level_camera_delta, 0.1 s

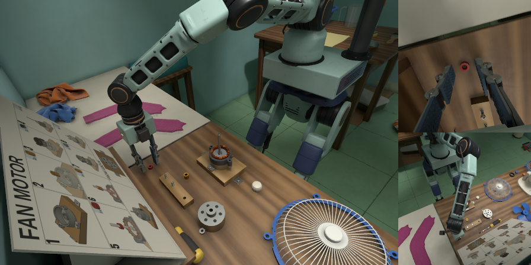R -226 549 540, 0 100 -1, 78 0 63, 39. Base. Camera 1338, -6 63 78, 100 10 0

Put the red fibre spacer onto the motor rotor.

R499502500500500500500 B500500500
